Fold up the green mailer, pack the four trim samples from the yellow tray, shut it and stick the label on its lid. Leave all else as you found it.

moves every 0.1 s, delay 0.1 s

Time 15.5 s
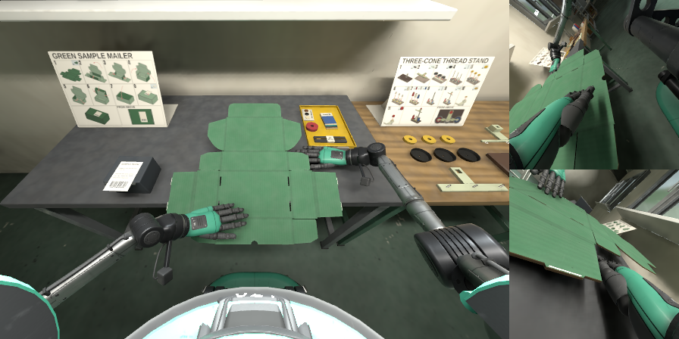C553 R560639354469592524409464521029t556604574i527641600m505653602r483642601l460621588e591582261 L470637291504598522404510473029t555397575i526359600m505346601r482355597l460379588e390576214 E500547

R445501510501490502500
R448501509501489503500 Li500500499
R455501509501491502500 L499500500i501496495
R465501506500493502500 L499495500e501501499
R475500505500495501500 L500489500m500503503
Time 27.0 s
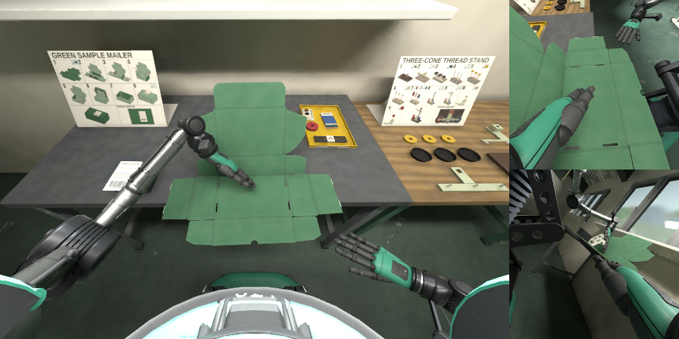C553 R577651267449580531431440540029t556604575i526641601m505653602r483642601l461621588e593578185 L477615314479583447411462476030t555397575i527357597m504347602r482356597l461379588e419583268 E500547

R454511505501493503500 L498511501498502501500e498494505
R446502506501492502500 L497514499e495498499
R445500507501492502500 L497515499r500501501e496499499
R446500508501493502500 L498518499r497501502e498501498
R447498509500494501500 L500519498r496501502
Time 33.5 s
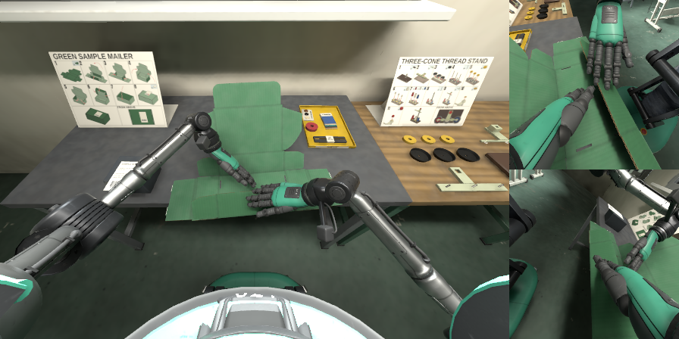C553 R521622298499600501406498533029t556604575i526641600m507653603r480644598l460621588e594591228 L476620321476585453406468491030t555397575i527357597m504347602r482355597l460379588e419578275 E500547

R500508500m489501497 Lr494525519l500501501
R500508500r509502497 Ll500498497
Rm489500498r510502498
Rm489496502
Rm488499498r511501499
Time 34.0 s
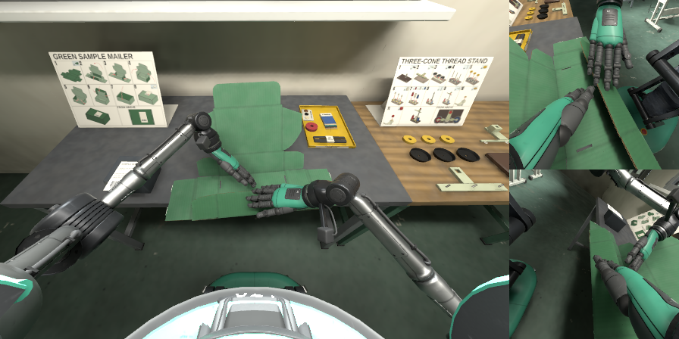C553 R521623298497600502406497533029t556604575i526641600m506655601r480646596l461621588e595591227 L476619321476585453406468491030t555397575i527357597m504347602r482355598l461379588e419578275 E500547

Rm488496502r511501498l499503496
R499505500m488499498r512501498
Rm487497500
Rm487500496r513500500l500502497
R498504500498499497500m487499496r514499501l500499500 L495511494
R499503500m487498499r514498501 L495506494
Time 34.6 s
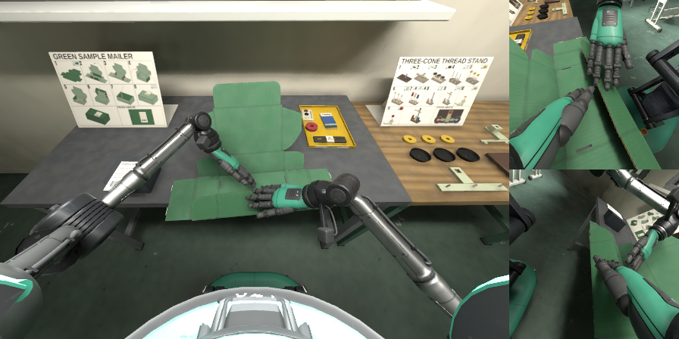C553 R521623298497600502406497533030t556604575i526641600m506656598r480646596l460621587e595591227 L476619321476585453406468491030t555397575i527357597m504347602r482355598l461379588e419578275 E500547

R506499498498497498500m487498500r514498501l500502497 L495505495r495524519
R517495496499496498500m487497503l500504495
R523493488500495501500m488496505l499504494e517488485 L495508496
R524494479500496505500m491495507r509498502l499503496e519485472 Lr496522517
R523496475500497507500m497496507r507497504e520481464 L495509495495500508500r496521517
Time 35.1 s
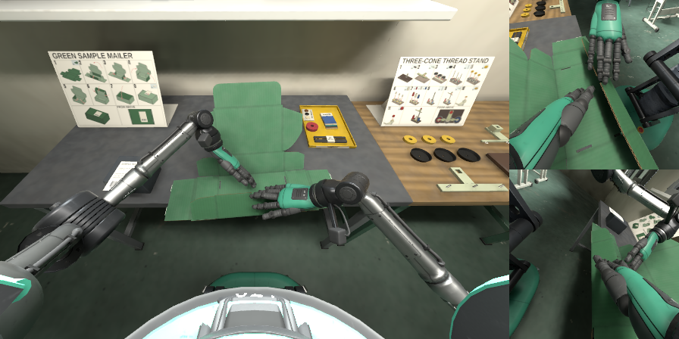C553 R526621296496600502404496529031t556604575i526641600m499658594r489649592l461621588e599588224 L476618320473583452406466493030t555397575i527357597m504347602r481357599l461379588e420577276 E500547

R522495477501497508500m502497506r505497503 Lr497521516
R524491488501497506500m503497505r499498502 Lr497520516
R528487500500496504500m503499502r496500500 Lr497519515
R531485510500496502500m502498502r494502499 L495504496e502495506
R531485512499497502500i500500499r493501499 L495496496r497518515l500501501e498490508
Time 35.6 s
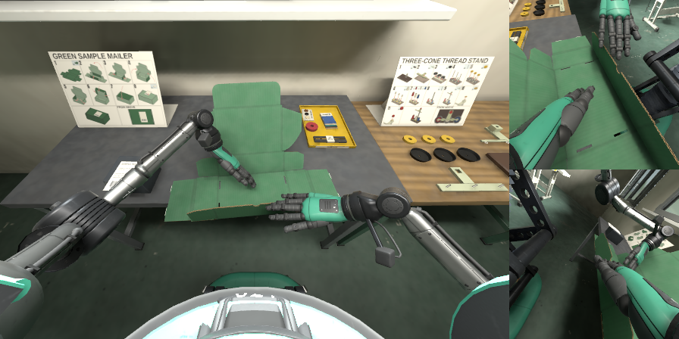C553 R539615288484599504404483522030t556604575i526641600m503655600r488644598l460621588e608578211 L476618320473583451407465493030t555397575i527357597m504347602r481357600l461379588e420576276 E500547

R524488513496502502500m501499501 L495489497l499498497e497488509
R515491515492508504500 L497485498r498515511e497488509
R509494517489513505500i500501499r499499500 L503486498498494503500r499506504e493490505
R508494517489514505500i501504495r500499500 L509489496499487501500r503488491e490495499
R508494517489515505500r500503496 L512492494500482500500r503483487
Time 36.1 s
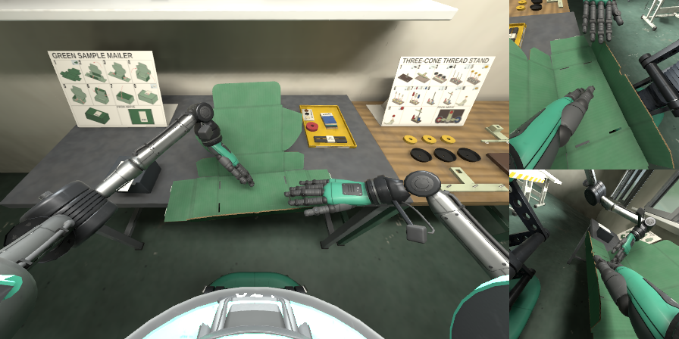C553 R548610295477597495408480534028t556604575i526639602m504653602r483641603l460621588e610577215 L476612318471580447409460490030t555397575i527357597m504347602r479376615l460379588e416572278 E500547

R507494516489515505500 L512493493500481499500r503485487
R507495516489515505500i500503496 L512493494501481498500
R508495516489514505500 L512494494501481498500r500495494
R508495517489514506500 L512494494501481499500
R508494517489514506500 L512493493501481499500
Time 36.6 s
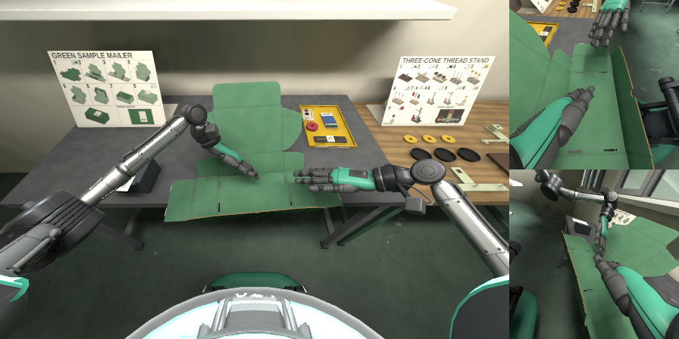C553 R551607302467593485420481557028t556604575i526640601m504653602r483641602l460621588e609578218 L482608315489581442415462463030t555397575i527357597m504347602r482357600l460379588e412574273 E500547

R508495516489515505500 L512493493501481498500r500499499
R508494516490515505500 L512493493501481498500
R508495515490515505500 L512494493501481498500
R508495516489514505500 L512493493501481499500
R508495516489514505500 L512494493501481499500
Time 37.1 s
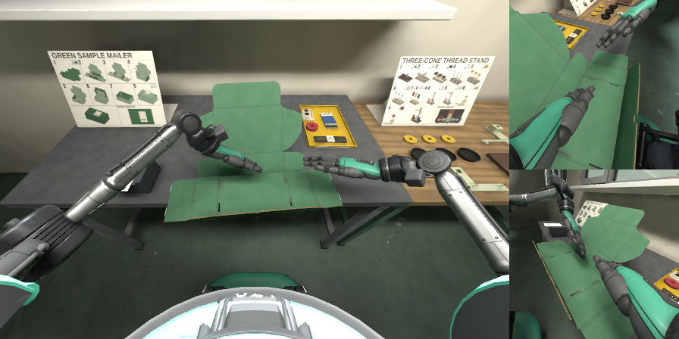C553 R555604310453586479439486578028t556604575i526640601m504653602r483641602l460621588e609579222 L489605312510582443431465437030t555396575i527357597m504347602r482355597l460379588e408577267 E500547

R508495516489514505500 L512493493501481498500
R507495514491513505500 L512493493501481498500
R506496512492512504500 L512493492501481498500l500501501
R505496509494509503500 L513493492501481499500l500498497
R504498507495507502500 L513494492501481499500
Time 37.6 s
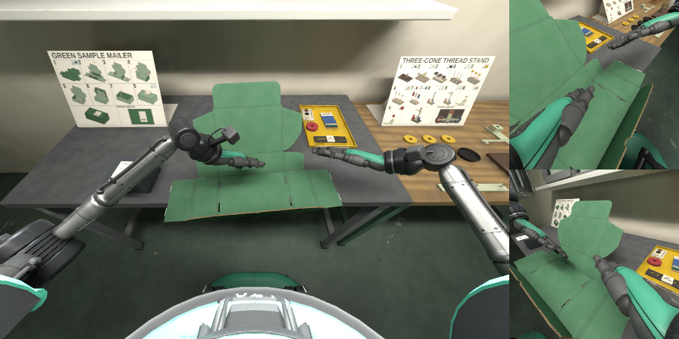C553 R558601317440577476460496591028t556604575i526640601m504653602r483641602l460621588e609579225 L496601309530582452455468417030t555396575i527357597m504347602r482355597l460380588e406579261 E500547

R502499504497504501500 L513494492501482499500
L513494492501482499500
R500499500 L513493492502481499500
R500500500500500500500 L513493492502481498500
L512494492501483498500
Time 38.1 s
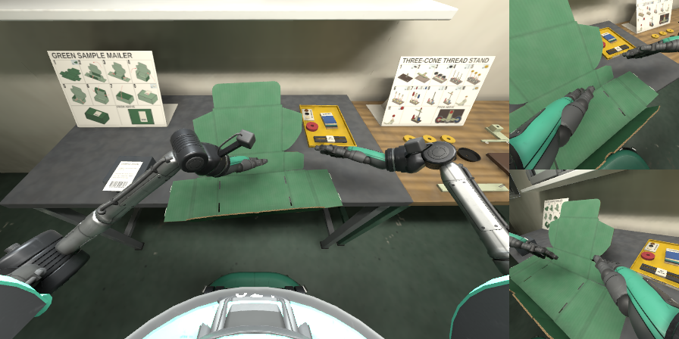C553 R559601319437574477466500594028t556604575i526640601m504653602r483641602l460621588e609579226 L503598306546582466484471406030t555397575i527357597m504347602r482355597l461379588e408583258 E500547

R500500500 L511494494501485499500
L508495495501488499500
L506497496500492499500
L503499498500495500500
L502499499500498500500
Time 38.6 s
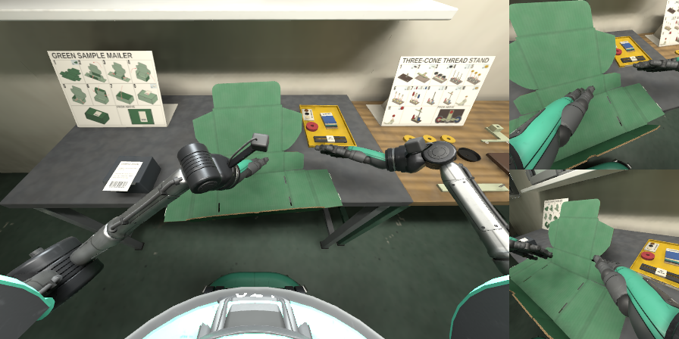C553 R559601319437574477466500594028t556604575i526640601m504653602r483641602l460621588e609579226 L508596303554582480506472404030t555397575i527357597m504347602r482355597l461379588e413587256 E500547

hold
hold
hold
Lt502500500i500500501l500501500
Lt516514508i498507508m500504505r501501502
Lt523541525i497517516m500517514r502509509l501500499
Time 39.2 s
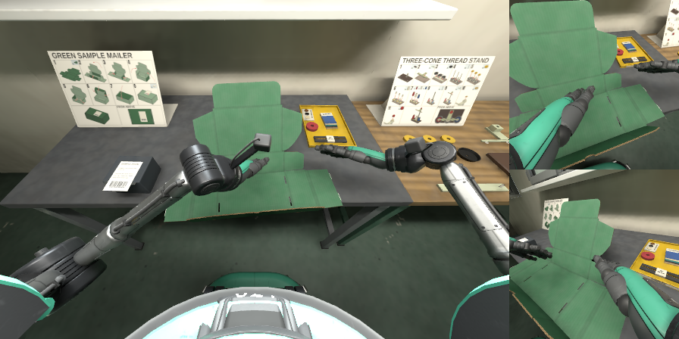C553 R559601319437574477466500594028t556604575i526640601m504653602r483641602l460621588e609579226 L508595303555581481508472404030t557397575i527357598m504347602r482355597l461381590e414588256 E500547

Lt506570542i495526521m500528519r504522518l504503503
Lt466588542i496525517m500534516r504529519l508509508
Lt445577526m500525510r503521512l509512510
Lt451547508i499513506m500517505r502515507l506508506
Lt474523498m500510502r501510504l503505504
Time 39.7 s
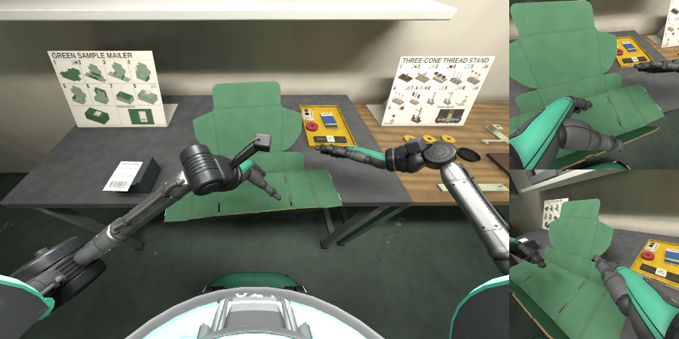C553 R559601319437574477466500594028t556604575i526640601m504653602r483641602l460621588e609579226 L508595303555582481508472404095t534498626i521389622m504386624r487385619l470392600e413588256 E500547

Lt489509497
Rt501500500r500501498l500502498 Lt495504499
Rt515486508i499496504m500495505 Lt497502499r500501500
Rt522459525i497483514m500485513r501496503l501500500
Rt506430542i495472520m500469520r503483512l505494507
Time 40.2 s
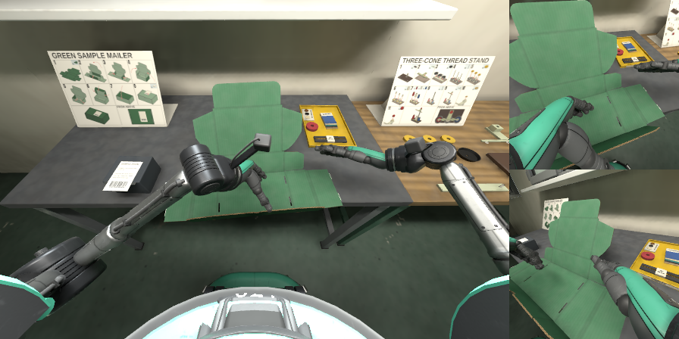C553 R559601319437574477466500594036t570590584i525633608m504647608r483639605l461622586e609579226 L508595303555582481508472404096t515512623i521394624m504394625r488393622l472396602e413588256 E500547

Rt466412542i496473516m500466516r504474515l508488512
Rt445423526m500471510r503477512l509487512
Rt453456509m500483504
Rt477476498r501492502l503495504
Rt488490497l502496503
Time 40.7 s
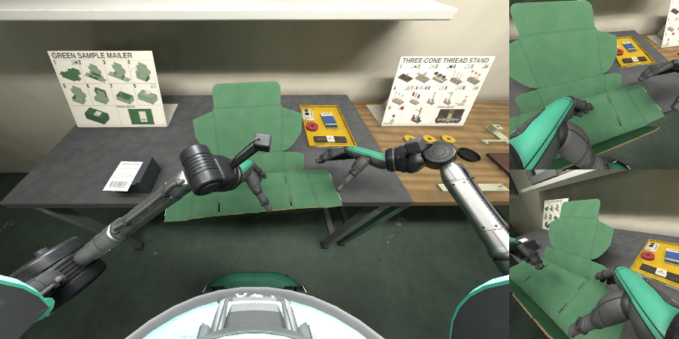C553 R559601319437574477466500594096t524495625i521606624m504608625r487612621l470608600e609579226 L508595303555582481508472404096t515512623i521394624m504394625r488393622l472396602e413588256 E500547

hold
hold
hold
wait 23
R499503507498502499500t499504501i500499500m500498500r500498500l500499501 L499509494
R499507515496505498500t499512501i500494501m500493500r500492500l500495503 L498518489
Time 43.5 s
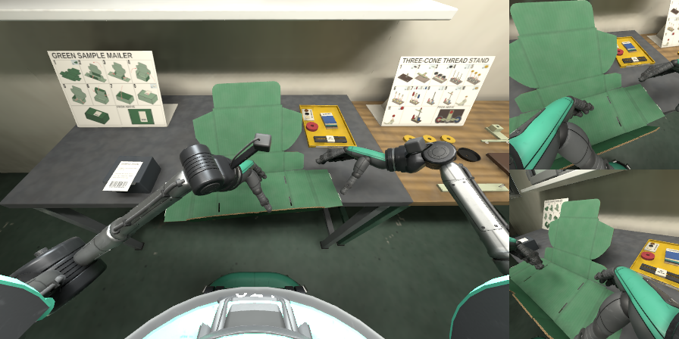C553 R559601319437574477466501594096t516488623i521606624m504607625r488607621l472605602e609579226 L508595303555582481508472404096t515512623i521394624m504394625r488393622l472396602e413588256 E500547

R498512524494509496500t500517501i500489501m500488500r500487500l500492504 L498525488
R498515529493511495500t500514501i500485501m500488500r500487500l500492504 L499526491e490500486
R497517534492513494500t500512500i500487500m500488500r500487500l500492504 L499528496
R497519536492513494500t500506500i500489500m500488500r500487500l500493503 L499528501
R498520530493511495500t500505500i500496500m500489500r500494500l501490502 L499527507
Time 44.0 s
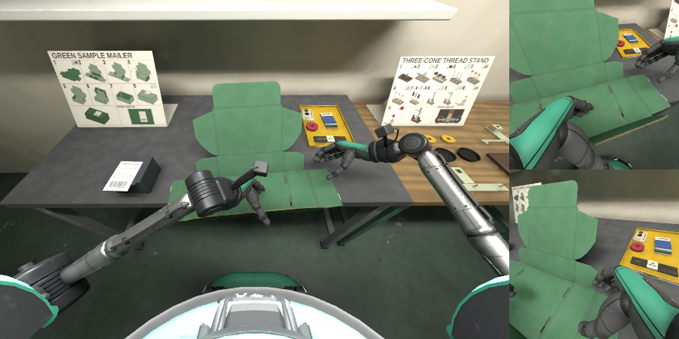C553 R558608333439576478482514597066t515508625i521588625m504591625r488589621l472594608e608579236 L507608299555582481508472404096t515512623i521394624m504394625r488393622l472396602e409588249 E500547

R498521522495508497500t500503500i500495500m500495500r500495500l500495501 L499523511
R499520511498505498500i500499500m499500500l500495500 L499517510
R499518505t501511499i500494499m500499499 L499511506
R501511501t500501500i500499500m500499500 L500508504
Rt500508499i500494500m500495500 L500508503
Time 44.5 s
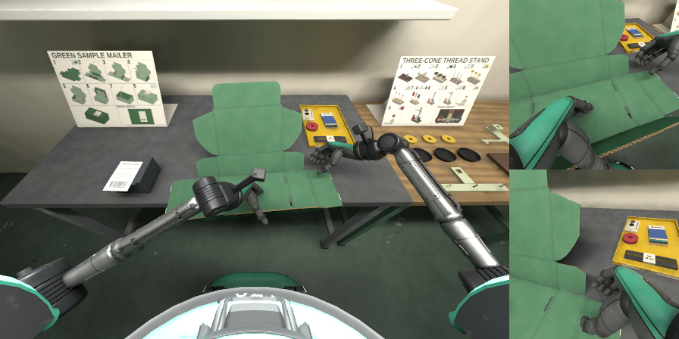C553 R558618341440577479492521598051t515516624i521581625m504583625r488582621l472584609e603581244 L507617303555581481508473404096t515512623i521394624m504394625r488394622l472396602e409589247 E500547

R500500500t499495500i500501500m500499500 L500508502
Rt500496500i500501500 Lr498496499
Rm500501500 L501506500498501500500r497494499
Lt500494502i500503501m500503500r497499499l500502501
Lt500491503i500501501m500501500r497501499l500504502
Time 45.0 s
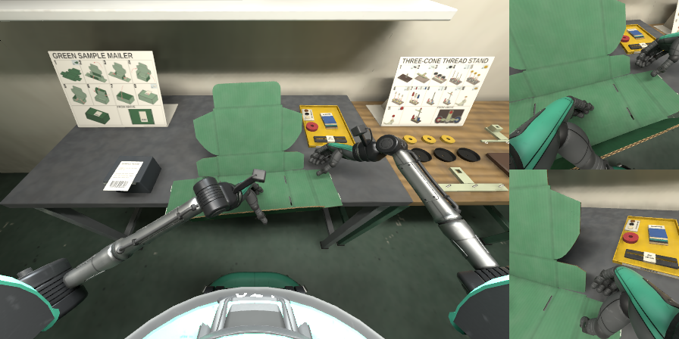C553 R558618341440577479493520598054t515513624i521581625m504581625r488582621l472584609e603582244 L507618304554582483508475404096t515513623i521395624m504394625r490398622l472396602e409589247 E500547

Lt500485503i500504501m500502500
Lt500482503i500506502m500502501
L501505500t501484502i500505501m500503500r498501501
L501505501t500491501
L500506503t500496500m500502500r498502501l500501501
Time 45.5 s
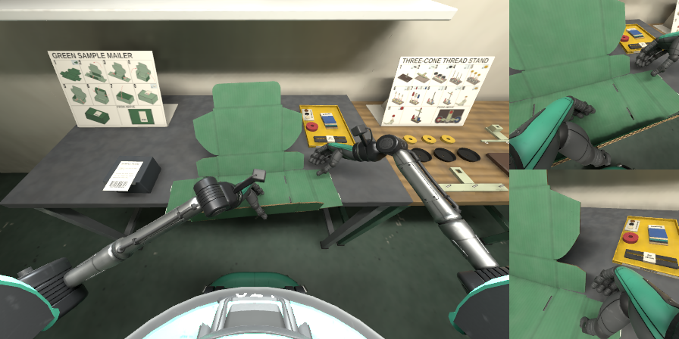C553 R558618341440577479493520598054t515513624i521581625m504581625r488582621l472584609e603582244 L507618304554582483508474404078t515494627i521403627m504398626r490399621l472399604e409589247 E500547

Lt500501499i500499500r498503501l500502502
Lt500504499i500498500
Lt500505499l500502501
Lr497501500l500501501
Lt500503499i500499499
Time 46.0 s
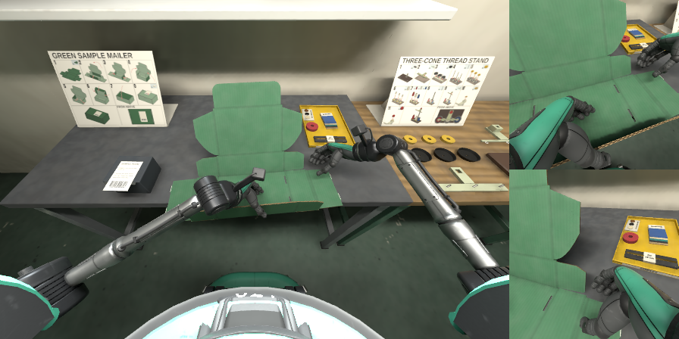C553 R558618341440577479493520598054t515513624i521581625m504581625r488582621l472584609e603582244 L507618305554582483508475404082t516497625i521401626m504399626r490403621l472402606e409589248 E500547

Lt500503499m500499499
Li500498499
hold
Lt500506500r497495501l500495498
Lt500506500m500501500
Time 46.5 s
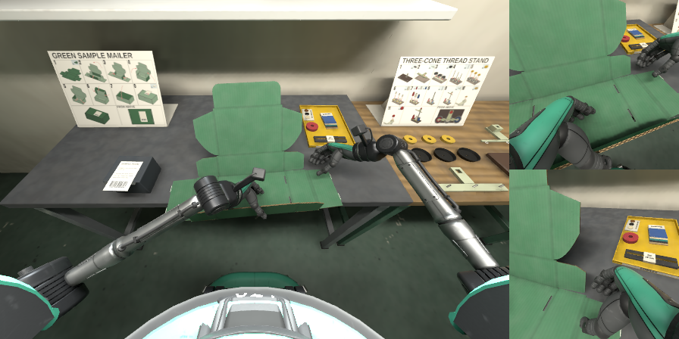C553 R558618341440577479493520598054t515513624i521581625m504581625r488582621l472584609e603582244 L507618305554582483508475404084t515500624i521404627m504398625r490403620l472404606e409589248 E500547

R500502500
R500504501 L501505499t500502500
R500506501
R500506501 Lt500494500r497502500l500504502
R500507500
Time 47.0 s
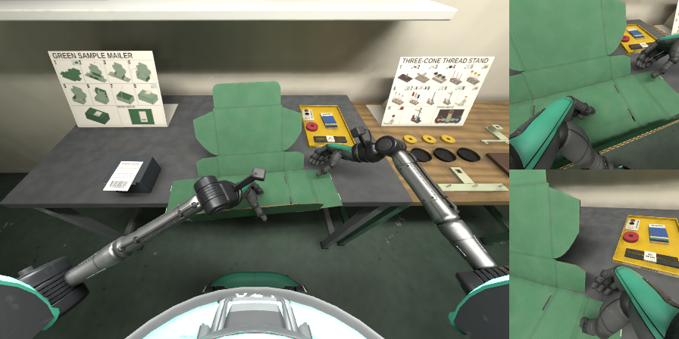C553 R558619341440577479493520598054t515513624i521581625m504581625r488582621l472584609e603582244 L507618305554582483508475404091t515507624i521404627m504399625r490402621l472399604e409589248 E500547

R501507500
R501507500
R500500500r499501501 L500500500500500500500
R500499500
Rr498502501 Lt500506500r498495501l500496498
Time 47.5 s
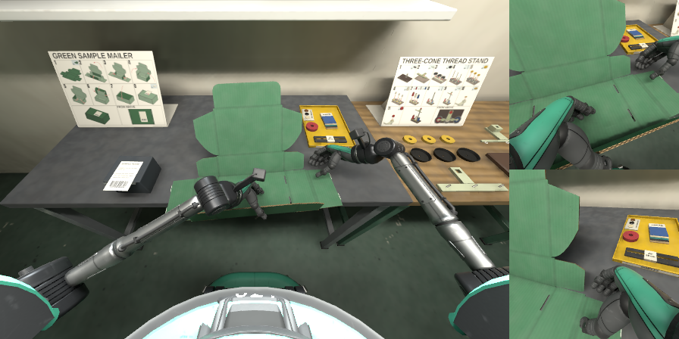C553 R558620341440577480493520598054t515512624i521581625m504581625r488581621l473584609e602582244 L507618305554583483508476403085t515501624i521404627m504399625r489404621l472403606e409589248 E500547

Lt500499500r499500501l500501500
Lt500498500
Lt500502500r499495500l500497499
Lt500499500r499501500l500500501
hold
Rr499502500 Lt500501500r499498500l500501501
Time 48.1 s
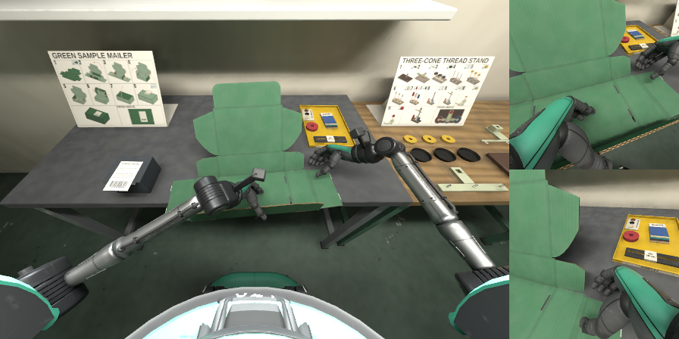C553 R558620341440577479492520598054t515512624i521581625m504581625r488581622l473584609e602582244 L507618305554583483508475403088t515504624i521404627m504399625r488404622l472400605e409589248 E500547

Lt500498500r499500500l500501500
hold
hold
hold
R501501499 Ll500499500
R501501493
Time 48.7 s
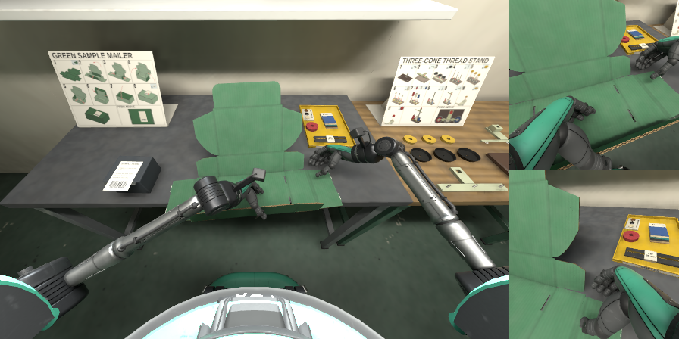C553 R558620341440577479492520598054t515512624i521581625m504581625r488581622l473584609e602582244 L507618305554583483508475403085t515501624i521404627m504399625r488404621l472404606e409589248 E500547

R501501487r499502500
R501501483
R501501482
R502501482r499499500
R501501483 Lr499500500
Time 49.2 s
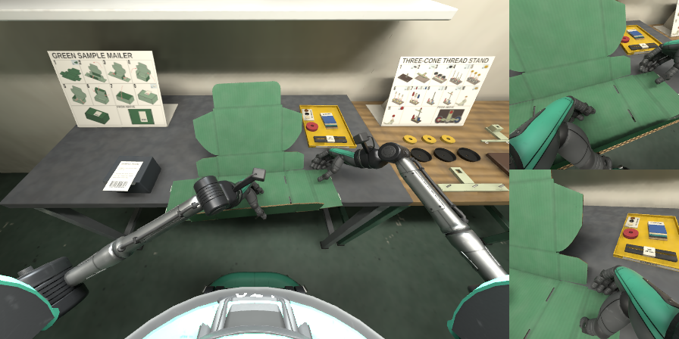C553 R558620335440577480493520598054t515512624i521581625m504581625r487585621l473584609e605582238 L507618305554583483508475403085t515501624i521404627m504399625r488404621l472403606e409589248 E500547

R500502488r499496500
R499500494r499495500
R499490498r500494500
R499479499r500493500
R499480500r501494500
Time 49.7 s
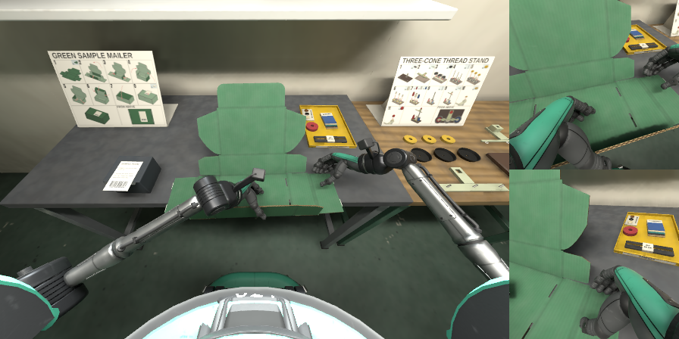C553 R559619331440577480493520598054t515512624i521581625m504581625r486585621l473584609e607581234 L507618305554583483508475403085t514501624i521404627m504399625r488406621l472403606e409589247 E500547

Rr501499500
R500499500r501502500
hold
hold
R500497502503498502500 L500505500
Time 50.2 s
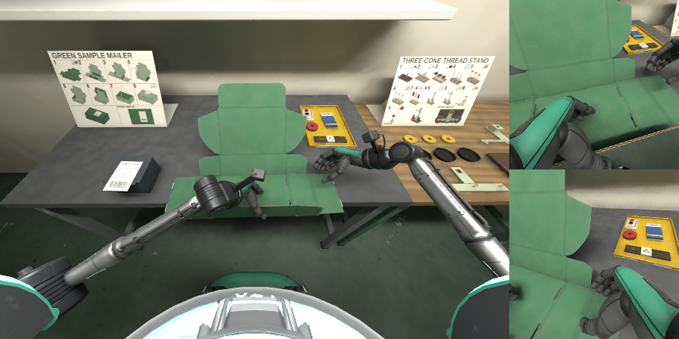C553 R559614331440577479493520598054t515512624i521581625m504581625r488581621l473584609e608579234 L507618305554583483508475403085t514501624i521404627m504399625r488406621l472403606e409589247 E500547

R500495505506497504500 L500509500
R501492509510496506500 L500509500
R501491512513496507500
R501490514516495508500
R500490514516494509500
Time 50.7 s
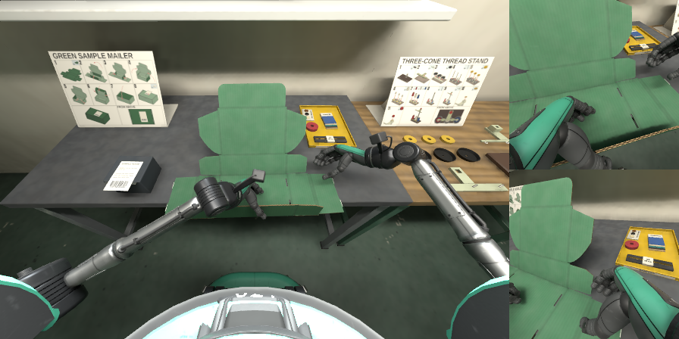C553 R559610335435575487486504599054t515512624i521581625m504581625r488581621l473584609e605582234 L506619306554583484508477403085t515501624i521404627m504399625r490408621l472403606e409589247 E500547

R500490515516494509500
R500493519516494509500
R497505529513495507500
R492519539509495504500
R489528546506495501500
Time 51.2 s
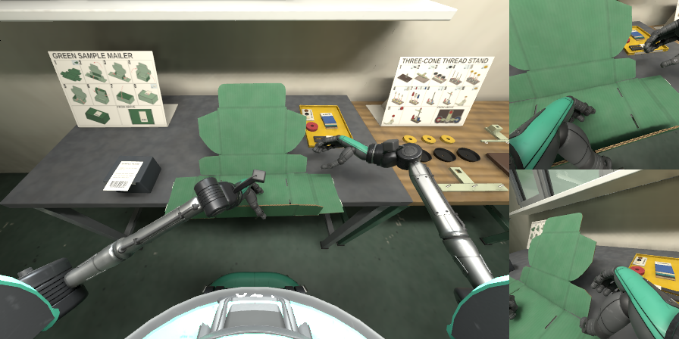C553 R558607343426567498478478595054t515512624i521581625m504581625r488581621l473584609e599587239 L506619306553583485508477403085t515501624i521404627m504399625r490408621l472403606e409589248 E500547

R487529545504497500500
R481520529499502499500
R475510512494507499500
R476503501492508499500
R480502499493507499500
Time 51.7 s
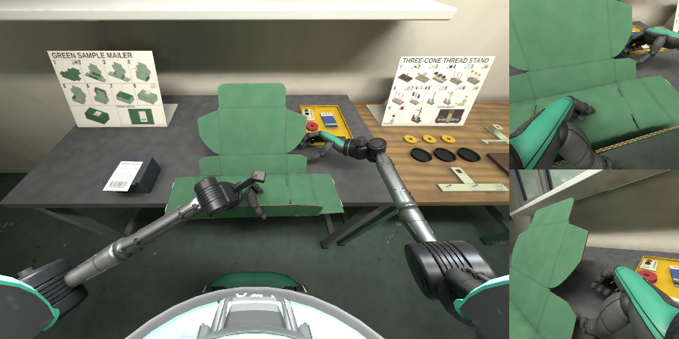C553 R550618359425566498477476594054t515512624i521581625m504581625r488581621l473584609e588587255 L506619306553583485508477403085t515501624i521404627m504399625r490409621l472403606e409589247 E500547

R489501500496504499500
hold
R500501501
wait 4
R500501501
hold
hold
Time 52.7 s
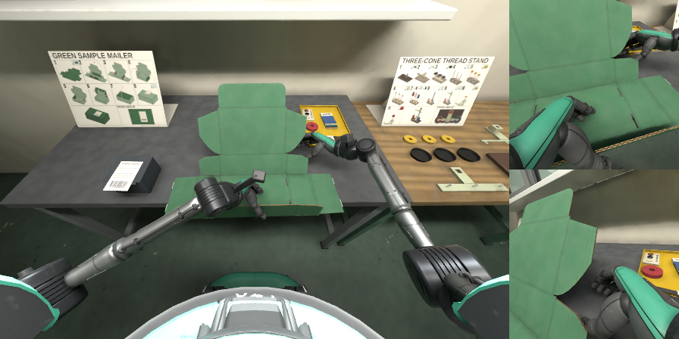C553 R544618360426567499482482597054t515512624i521581625m504581625r488581621l473584609e588588254 L506619306553583485508477403085t515501624i521404627m504399625r490408621l472403606e409589247 E500547

Rt500500501
hold
hold
Rt500500499
Rt500500499
L501508499
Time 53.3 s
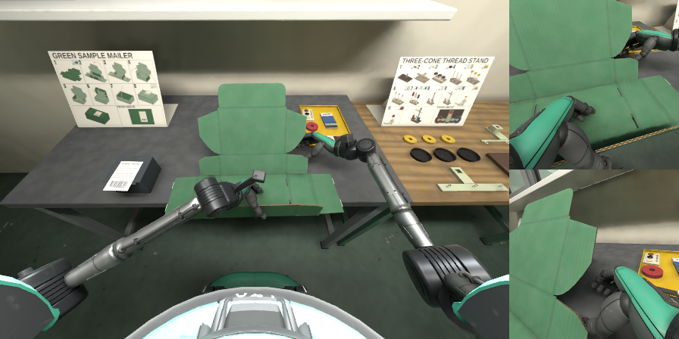C553 R544618360426567499482482597054t515513625i521581625m504581625r488581621l473584609e588588254 L506619306553583485508477403085t515501624i521404627m504399625r490408621l472403606e409589247 E500547

L501509499
R502498496498501502500 L501510499
R505494488495503505500
R506492482493505509500
R504492482491507512500
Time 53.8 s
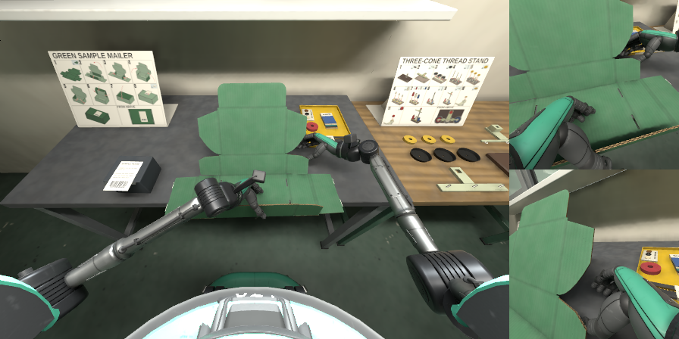C553 R545617356423564498486485598054t515513624i521581625m504581625r488581621l473584609e589589252 L506619306553583485508478403085t515501624i521404627m504399625r490410620l472403606e409589247 E500547

R500494484489507514500
R498495486488507514500
R496498488488506513500t501499500
R494500490486506512500
R493502492485506511500t502498501
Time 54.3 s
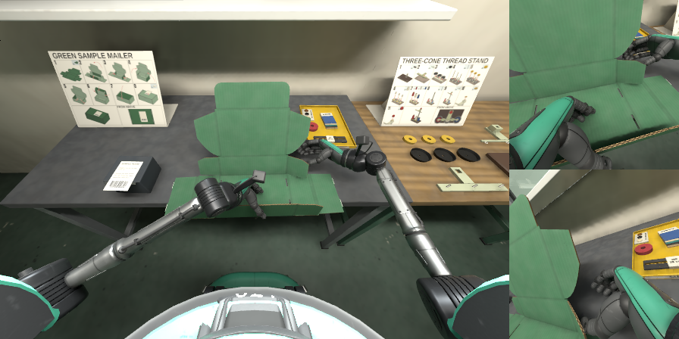C553 R545613349410544498499502600053t514513624i521581625m504581625r488581621l473584609e590592242 L506619306553583485508478403085t515501624i521404627m504399625r490410620l472403606e409589247 E500547

R492502494484506510500
R488502494487505508500
R481500494492504505500
R475499495496502503500t501504500i500495500m500495500r500495500l500495500
R472500497
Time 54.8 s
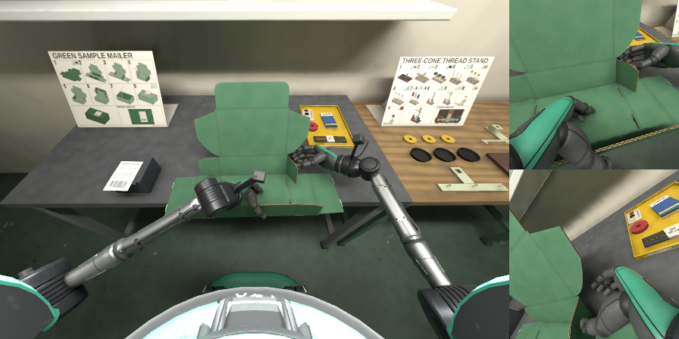C553 R536613345405531499506523597053t515512625i521580625m504580625r488581621l473583609e589593237 L506619306553583485508478403085t515501624i521404627m504399625r490410620l472403606e409589247 E500547

R475501499t500509499i500490500m500491500r500490500l500491500
R483503498500502500500t500510499i500495500m500495500r500495500l500495500
R490503496500503500500t500504500i500495500m500495500r500495500l500495500
R493504493500503499500t500503500i500496500m500495500r500496500l500496500
R493503494500503499500t500497500i500495500r500496500l500495500e502500491
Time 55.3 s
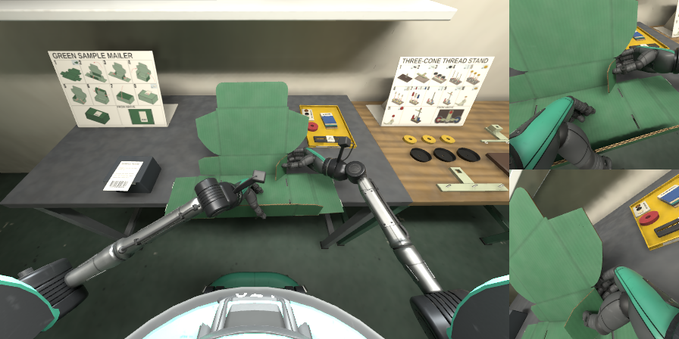C553 R529614343405530501508523597034t515522624i521571625m504572625r488572621l473574609e587595236 L506619306553583485508478403085t515501624i521404627m504399625r490410620l472403606e409589247 E500547

R492503496500503500500i500499500m500495500r500495500l500495500
R491503499500503500500i500501500m500495500r500496500l500495500
R490503500499503500500t501500500i500499500m500501500r500495500l500495500
R492501500499503500500t501515498i500492498m500498499
R496500499t503527493i500485496m500495498
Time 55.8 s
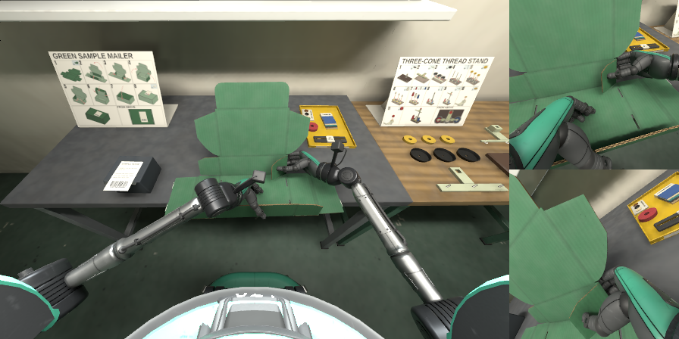C553 R525615342405531506514524596033t515521624i521569625m504567625r488565621l473566609e586595233 L506619306553583485508478403085t515501624i521404627m504399625r490410620l472403606e409589247 E500547

R499499496t501512498i500494499m500497500r500499500l500501500
R500498493t499489501i500505501m500501501r500501500
R501499495t498481503i500509502m500504501r500503500l500502500
R502501502t499484502i500508501m500504500r500502500l500502500
R503502508t500492501i500505500m500504500r500502500l500501500
